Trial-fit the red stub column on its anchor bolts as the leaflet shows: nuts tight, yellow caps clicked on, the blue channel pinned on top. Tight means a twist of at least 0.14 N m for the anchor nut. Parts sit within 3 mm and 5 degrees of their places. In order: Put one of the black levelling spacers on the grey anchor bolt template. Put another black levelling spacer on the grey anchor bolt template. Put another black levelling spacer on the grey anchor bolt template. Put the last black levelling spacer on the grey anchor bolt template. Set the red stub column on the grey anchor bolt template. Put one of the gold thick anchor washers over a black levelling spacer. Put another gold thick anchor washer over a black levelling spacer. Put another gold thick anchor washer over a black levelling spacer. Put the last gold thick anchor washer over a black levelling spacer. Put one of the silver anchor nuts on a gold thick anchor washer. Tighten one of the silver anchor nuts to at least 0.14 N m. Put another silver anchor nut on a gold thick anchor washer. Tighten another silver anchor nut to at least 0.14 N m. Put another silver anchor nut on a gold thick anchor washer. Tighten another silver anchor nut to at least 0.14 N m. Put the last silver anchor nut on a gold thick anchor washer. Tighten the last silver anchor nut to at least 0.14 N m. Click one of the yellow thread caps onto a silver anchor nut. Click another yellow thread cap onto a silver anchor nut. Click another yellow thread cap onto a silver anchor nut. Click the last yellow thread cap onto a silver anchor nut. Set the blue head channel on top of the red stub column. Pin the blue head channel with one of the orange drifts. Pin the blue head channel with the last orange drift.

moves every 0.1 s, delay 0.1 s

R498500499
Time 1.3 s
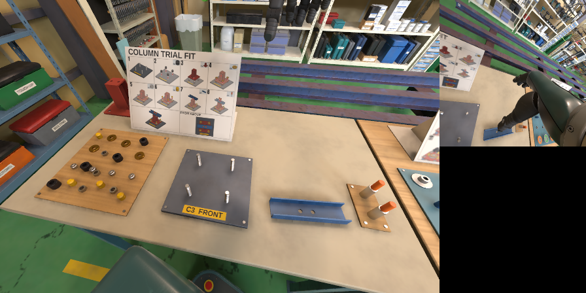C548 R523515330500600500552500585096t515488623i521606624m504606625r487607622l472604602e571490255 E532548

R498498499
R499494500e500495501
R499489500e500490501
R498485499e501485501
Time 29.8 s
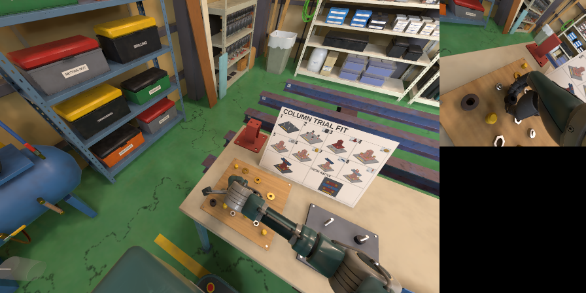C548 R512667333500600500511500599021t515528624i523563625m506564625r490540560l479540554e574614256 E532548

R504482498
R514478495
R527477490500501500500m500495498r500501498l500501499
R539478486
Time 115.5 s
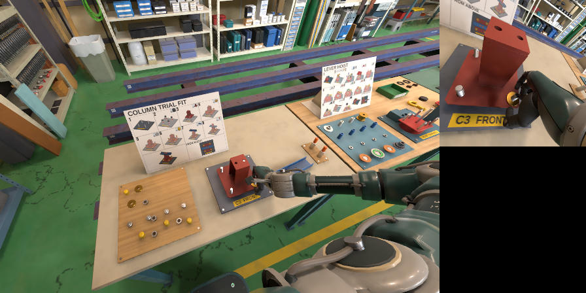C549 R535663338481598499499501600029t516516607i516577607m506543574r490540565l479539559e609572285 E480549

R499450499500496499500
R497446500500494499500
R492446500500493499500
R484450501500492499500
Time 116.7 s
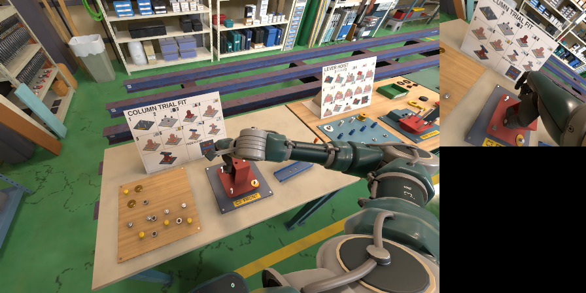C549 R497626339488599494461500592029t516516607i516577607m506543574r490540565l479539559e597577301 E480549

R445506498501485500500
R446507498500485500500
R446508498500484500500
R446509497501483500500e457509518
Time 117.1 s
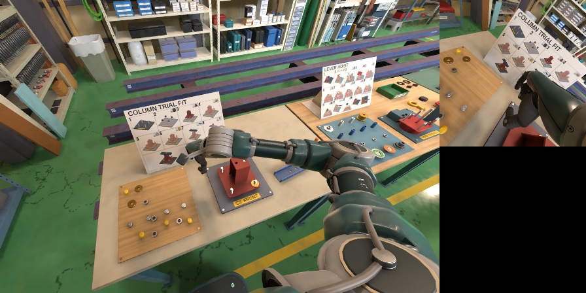C549 R474629339490599492440501580029t516516607i516577607m506543574r490540565l479539559e578587312 E480549

R446509497501484501500e457506516
R446510497500484501500
R447512496500484501500
R447512497500485501500
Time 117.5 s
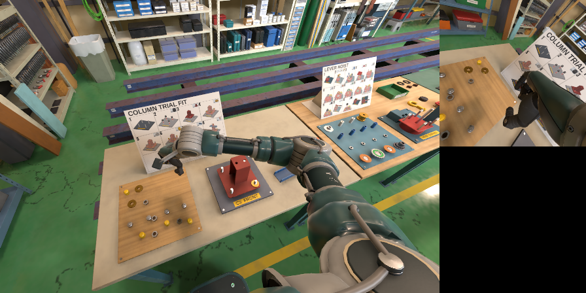C549 R450633338493599490422501563029t516516607i516577607m506543574r490540565l479539559e559591319 E480549

R448515497500485501500
R448516497500486501500
R450520496500487501500
R452525496500488501500
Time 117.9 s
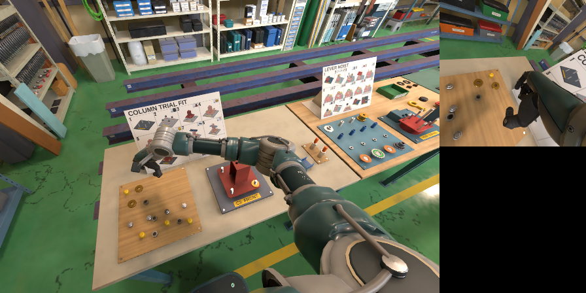C549 R428640337495599488410501544029t516516607i516577607m506543574r490540565l479539559e538593321 E480549

R458532497500489501500
R465538497500490501500e458508487
R477543498500493501500e467510485
R489541499501496501500
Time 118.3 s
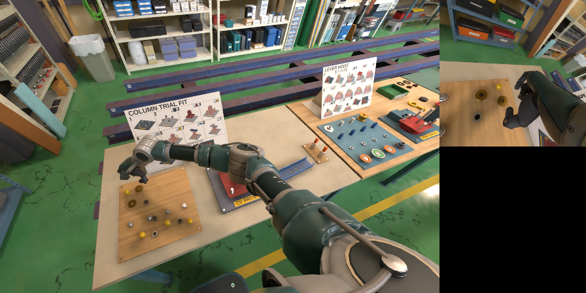C549 R411654335496599486404500528029t516516607i516577607m506543574r490540565l479539559e518595317 E480549

R498527499501498501500
hold
R501500500500500500500
hold
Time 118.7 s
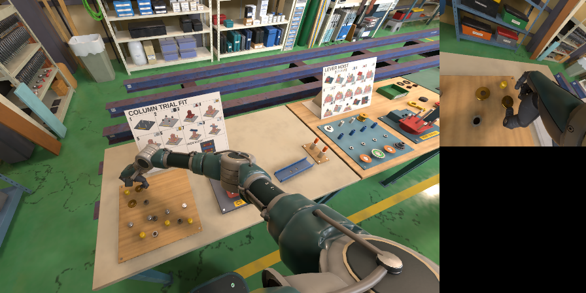C549 R409664335496599487403499525029t516516607i516577607m506543574r490540565l479539559e512599313 E480549

R500500499
R500501498
R501508498
R501515498
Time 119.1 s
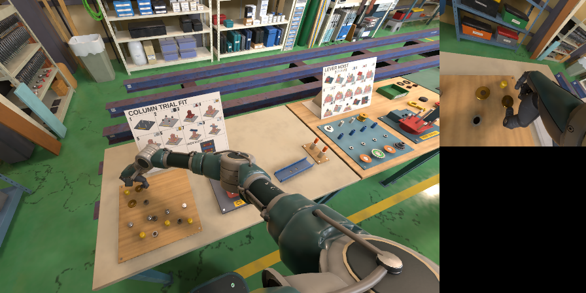C549 R409664335496599486403500525029t516516607i516577607m506543574r490540565l479539559e512599313 E480549

R500516498
R500513498
R500510498
R500508499
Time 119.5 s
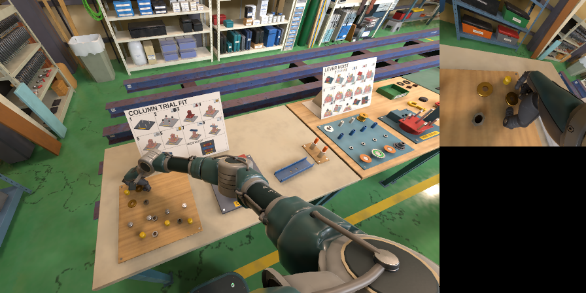C549 R410671335496599486403500525029t516516607i516577607m506543574r490540565l479539559e510602310 E480549

R500505499
hold
hold
Rt500506499i500495500
hold
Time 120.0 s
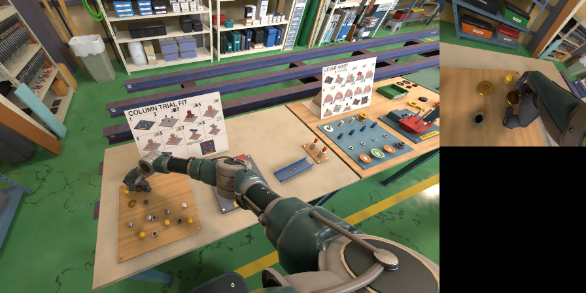C549 R409672336496599486403500525029t516517607i516577607m506543574r490540565l479539559e509602310 E480549

Rt500505500i500495500
Rt500503500i500495500
hold
Ri500495500
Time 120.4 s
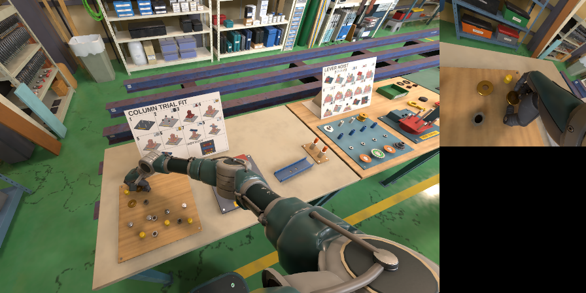C549 R409672336496599486403500525021t517521606i517571607m506543574r490540565l479539559e509602310 E480549

Rt500497501i501495501
hold
Rt500501500i500500499
Rt500506499i500499498m500500498r500500498l500500498
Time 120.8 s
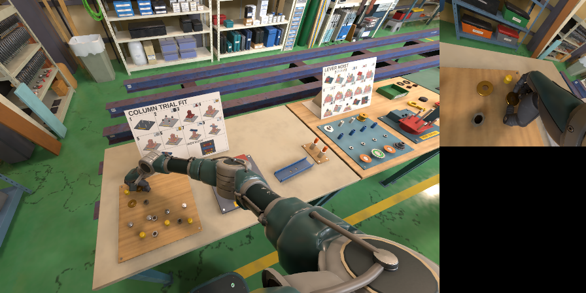C549 R409672336496599486403499525019t517520606i518566608m506543574r490540565l479539559e509602310 E480549

Rt500507499i500498498m500500497r500500497
Ri500496499m500500497l501500497
Ri501495499m500500497r500500497
Rm500500497r500500497l501501498
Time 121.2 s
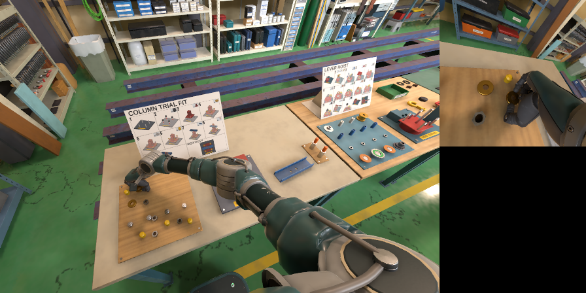C549 R409672336496599486403500525017t517524606i517568607m506543571r490540563l479539557e509602310 E480549

Rm500500497l500500498
Rm500500497r500500497l500500498
hold
R499498498m500500497r499501497l500501498
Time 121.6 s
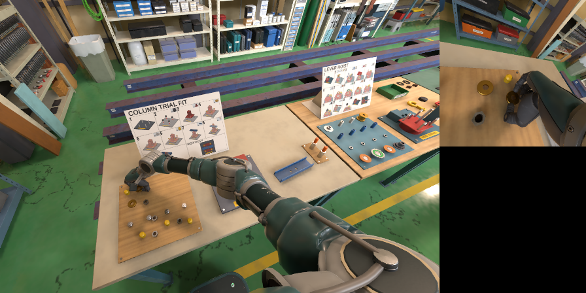C549 R409672336496599486403500525016t517524606i518568608m506543568r491540560l479540555e509602310 E480549

R499491498
R504481499500499500500
R513474501501497500500m500501498r500501499l500501498
R526473504501494500500
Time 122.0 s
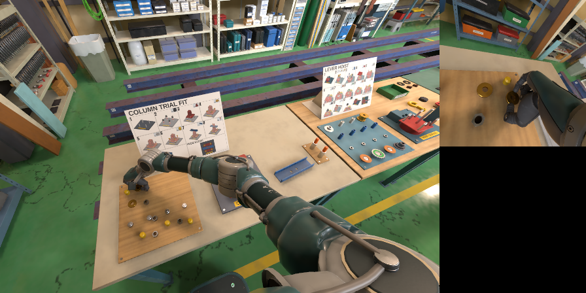C549 R410668335496599486403500525016t517524607i518568608m506543565r490541557l478541553e512601311 E480549

R540475507500490500500e539490517
R549480509499487500500m500501499r500501499e543490515
R552483510499485500500
R552486509499483500500
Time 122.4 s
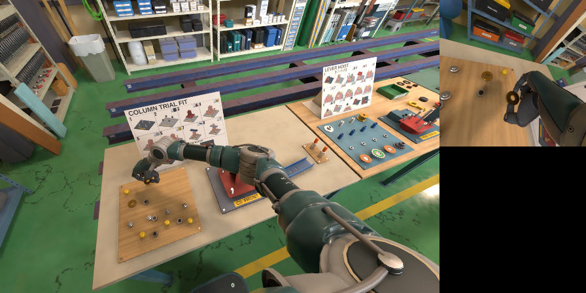C549 R426658339498599487401499512017t517524607i518568608m506545563r490542556l478541551e528597318 E480549

R553488509499482500500
R553489509499481500500
R552490510500480500500
R552491509500480499500
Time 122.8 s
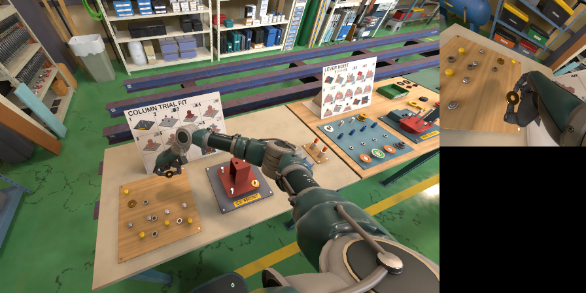C549 R448653343501599487401499486017t517525607i518568608m506545562r490542556l478541551e544595320 E480549

R553492509499481499500e523489502
R553494510499481500500e521489501
R554495510499482500500e520491500
R554497509499484499500e519492499
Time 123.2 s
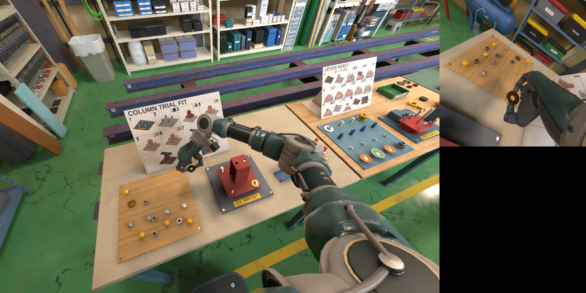C549 R471650348505599488409499458017t517525607i518568608m506545562r490542556l478541551e555591320 E480549

R554500509500485499500e518493498
R548507509500487500500e513496497
R538517506499491500500
R524518503499494499500
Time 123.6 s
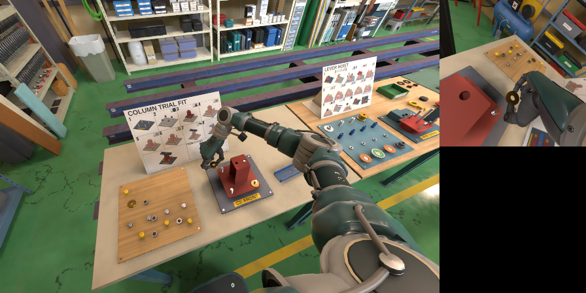C549 R494650353507599489420499439017t517525607i518568608m506545562r490542556l478541551e564588319 E480549

R510509501
hold
hold
R500499498
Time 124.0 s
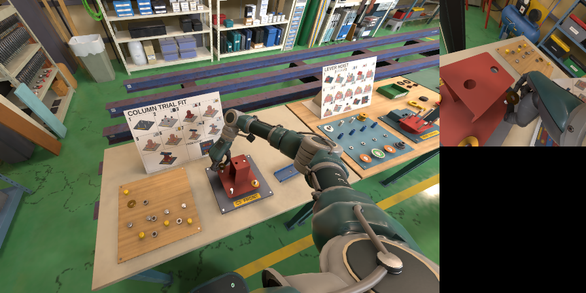C549 R501655354508599489424499435017t517525607i518568608m506545562r490542556l478541551e564589318 E480549

R500500498500500499500
R499502499499500497500
R499503499498500496500
R499504499
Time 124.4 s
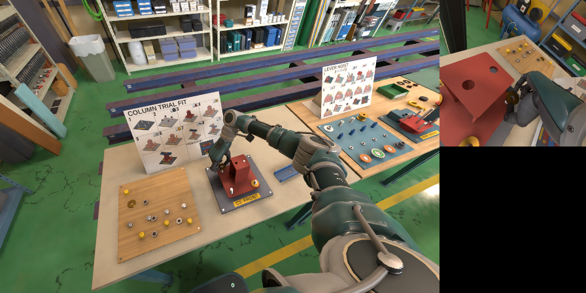C549 R501656354511599487424500435017t517525607i517568608m506545562r490542556l478541551e563589318 E480549

R499504498
R500505498
R500507499
R499511499
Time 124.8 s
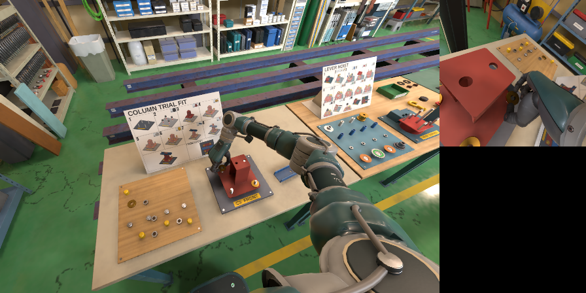C549 R501658354512598487424501435017t517525607i517568608m506545562r490542556l478541551e561590318 E480549

R499513498
R500511498
R500507498
hold
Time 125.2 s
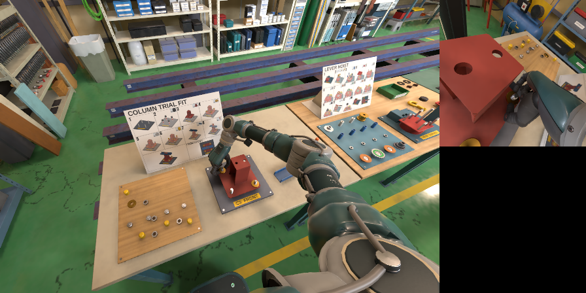C549 R501663354512598487424501435017t517525607i517568608m506545562r490542556l478541551e559592318 E480549

R499500499
hold
hold
Rt500501499i500497499
Rt501500500i500499500
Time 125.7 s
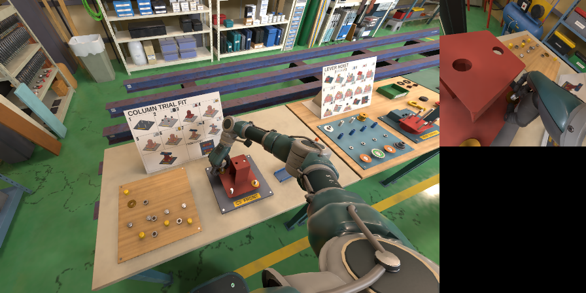C549 R501664354512598487424501435017t517525607i517568608m506545562r490542556l478541551e559593318 E480549

Rt500499500i500501500
Rt499498500i500502500
Rt499497500i500503500
Rt500497500i500503500
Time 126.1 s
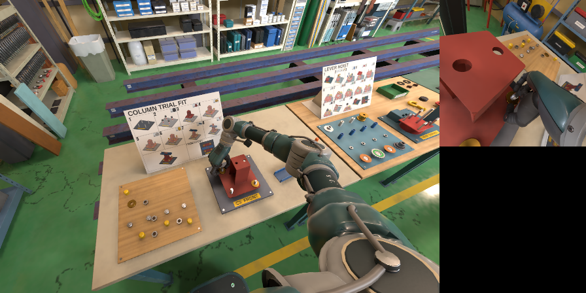C549 R501664354512598487424501435019t517523607i517569608m506545562r490542556l478541551e559593318 E480549

Rt499494500i499507499m500499504r500500503l500500502
Rm500498507r500499504l500499503
Ri499504500m500498507r500498507l501498506
Rt500499500m500500506l500499503
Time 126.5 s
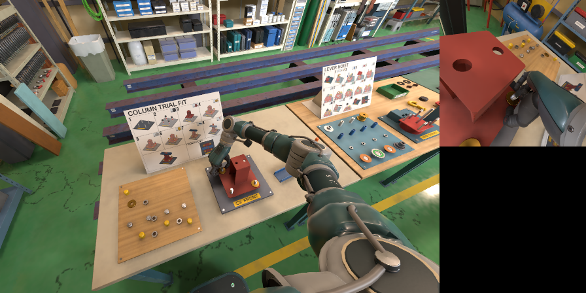C549 R501664354512598487424501435027t516518607i516576607m506544566r490542558l478541553e559593318 E480549

Rm500500505r500500504
Rr500500502l500500502
Rm500500502r500500502
hold
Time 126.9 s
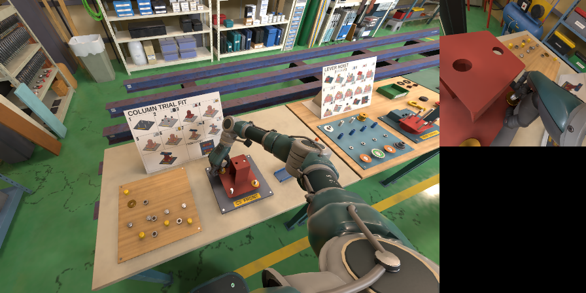C549 R501664354512598487424501435029t516517607i516577608m506543573r490541564l478540556e559593318 E480549

Rr500500501l501500502
R499489498r500500501
R497471497500501500500
R486465494501504500500
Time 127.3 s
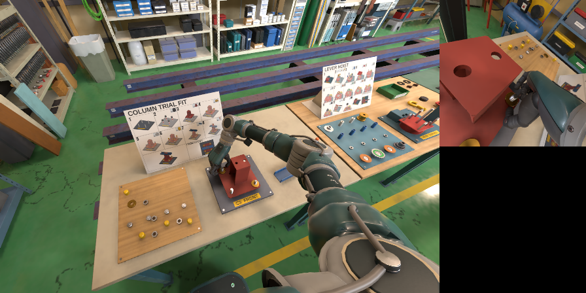C549 R501661353512598487424501435029t516517607i516577608m506543574r490541566l479540559e560592318 E480549

R469474487501509500500e502493503
R455485482500513500500e494499503
R451491481500515500500e491504501
R451496481500517501500e491507500
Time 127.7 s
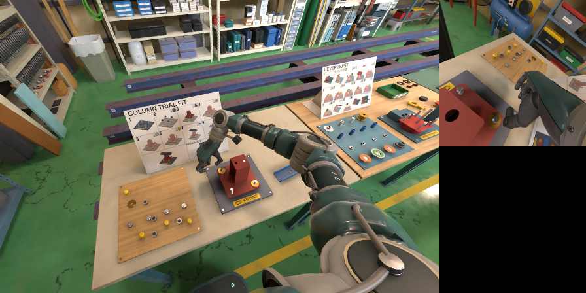C549 R486651348511598486415502447029t516517607i516577608m506543574r490541566l479540559e561589319 E480549

R454498481501518501500
R456499482501518501500
R457499482501518501500
R458501483501518501500
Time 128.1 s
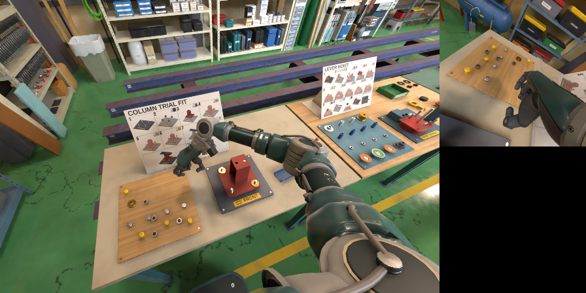C549 R466650341506599484404501472029t516517607i516577608m506543574r490541566l479540559e557592319 E480549

R459502483501518501500
R460502483501519501500
R460503483501519500500e481504501
R458504483501518500500e476504501
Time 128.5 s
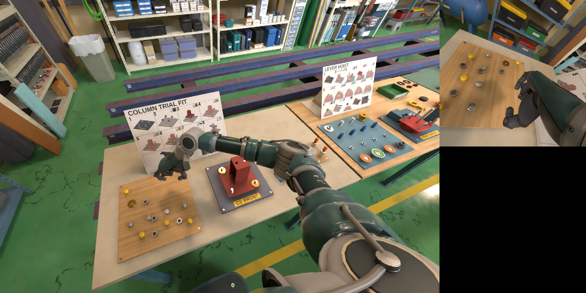C549 R449651334501599484400501499029t516517607i516577608m506543574r490541566l479540559e551595319 E480549

R457504483501518501500
R456506482501518501500
R455507481501518500500
R453509481501518500500
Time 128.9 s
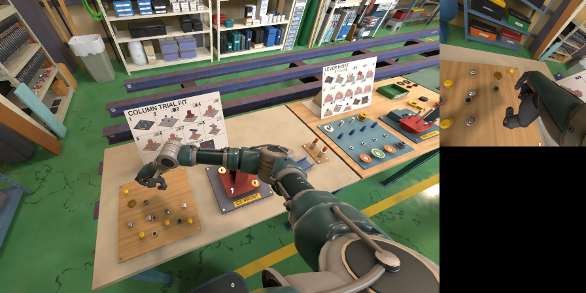C549 R430653327496599485403500525029t516517607i516577608m506543574r490541566l479540559e539598318 E480549

R452512481501517500500
R458517483501514500500
R468524486501510500500
R481522491501506500500
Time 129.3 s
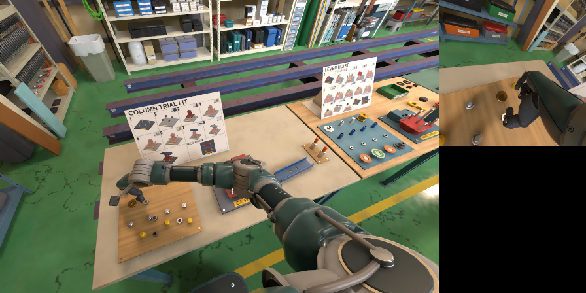C549 R411659320493599487411500546029t516517607i516577608m506543574r490541566l479540559e521605312 E480549

R493512496
hold
hold
hold
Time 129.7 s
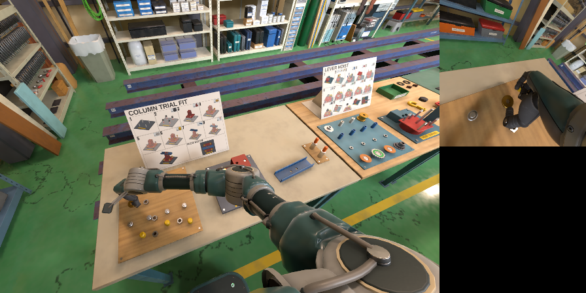C549 R408663319493599488413500549029t516517607i516577608m506543574r490541566l479540559e516608307 E480549

hold
R499508499
R499516499
R500517498
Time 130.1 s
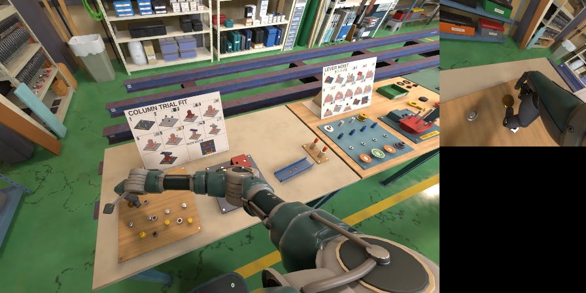C549 R407666319493599488413500549029t516517607i516577608m506543574r490541566l479540559e515608307 E480549

R500514499500501500500e497501498
R500511499e497500499
R500507499e498501498
R501504499
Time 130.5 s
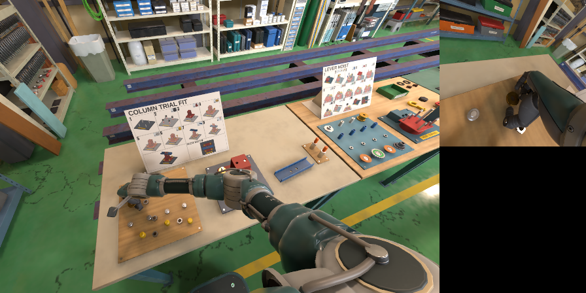C549 R407672318493599488413500550029t516517607i516577608m506543574r490541566l479540559e514610305 E480549

hold
hold
Rt500503500i500497500
Rt501505500i501495500
Ri501495500
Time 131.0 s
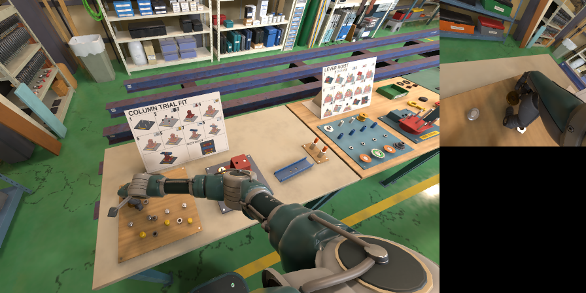C549 R407672319493599488413500550027t516518607i516576608m506543574r490541566l479540559e514610305 E480549

Rt500504500i500495500
Ri500495500
Ri501495500
R500502499t500502500i501495500
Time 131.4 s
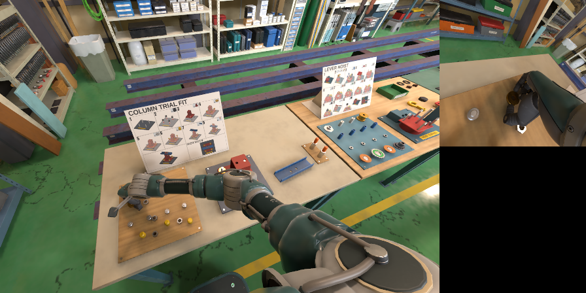C549 R407672319493599488413500550020t517522606i517569608m506543574r490541566l479540559e514610305 E480549

Rt500504500i500495500
Rt500501500i500499500
Rt500503499i500498498m500500498r500500498l500500499
Rt500504499i501496498m500500497r500500497l500500497
Rm500500497
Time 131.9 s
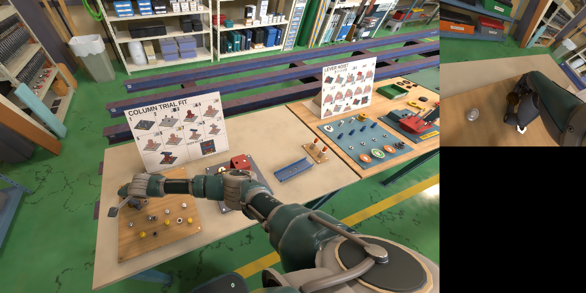C549 R407672319493599488413500550017t517523606i517567608m506543574r490541566l479540559e514610305 E480549

Rt500504499i501494498m500500497r500500497l501500498
Rm500500497r500500497l501501498
hold
R500501499m500500497r500500497l500500498
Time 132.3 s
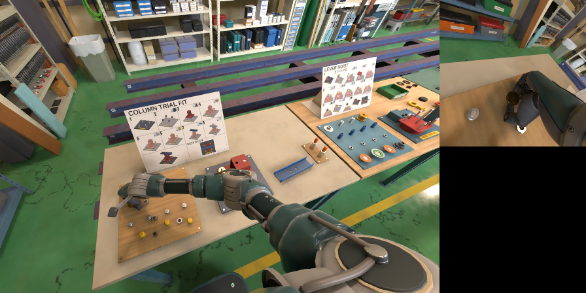C549 R407672319493599488413500550017t517524606i517568608m506544569r490541562l479540556e514610305 E480549

R500494499i501494498m500500497l500500498
R501487499500499500500
R508478499500495500500m500500497r500501497l500501498
R516474500501490500500
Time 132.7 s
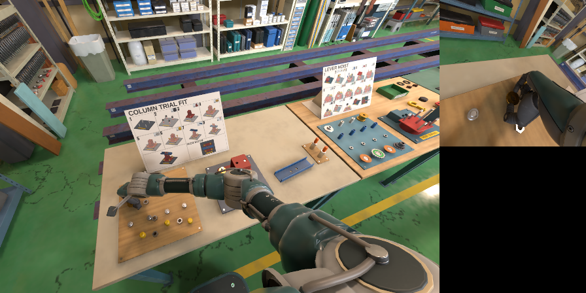C549 R408669319493599487413500550016t517524607i517568608m506544566r490540559l479540553e515609306 E480549

R524478501500485500500
R529484502500482500500m500501499r499501499l500501499
R530488502500481500500
R528490502499480500500
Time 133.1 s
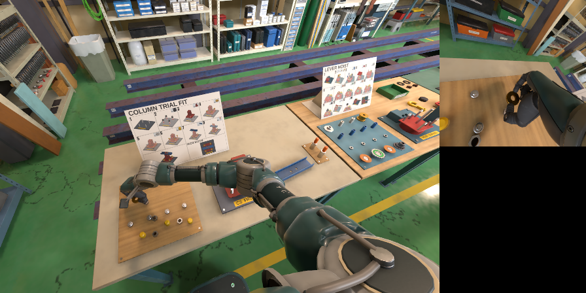C549 R417661319495599487405500531017t517524607i517568608m506544564r490541557l479541552e525604313 E480549

R526492501499480499500
R524493501500481500500
R523494501500481500500
R523494501499481500500
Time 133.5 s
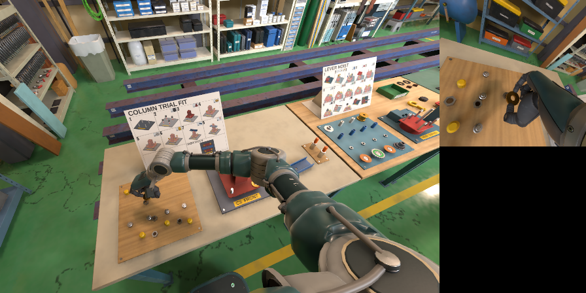C549 R429657320499599487400500503017t517524607i517568608m506545563r490542556l478542551e535599318 E480549

R522495501499481499500
R521496501500481499500
R521495501500481500500
R521495500500481500500
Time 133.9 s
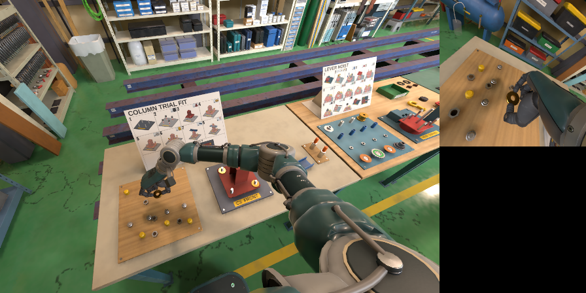C549 R439655321504599487403500474017t517524607i517568608m506545563r490542556l478542551e539596319 E480549

R520496501500481500500
R519496501500480499500
R520496500500481499500e499492505
R520496500500481500500
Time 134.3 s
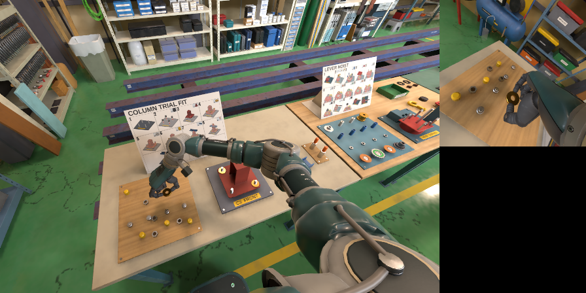C549 R448653322507599489415500447017t517524607i517568608m506545563r490542556l478542551e541595320 E480549

R520497501500481500500
R519497500499481499500
R519497500500481499500
R520497500500481499500
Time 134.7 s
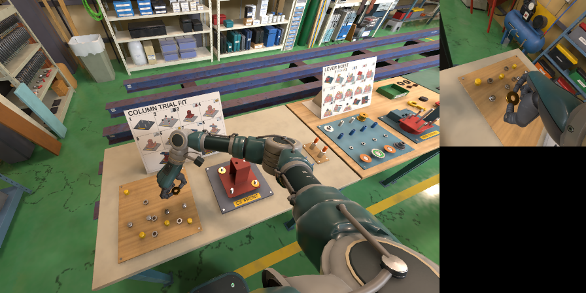C549 R457652323510599491433500425017t517524607i517568608m506545563r490542556l478542551e542592321 E480549

R520497500500481499500
R520497500500481500500
R520497500500481500500
R520497500500481499500
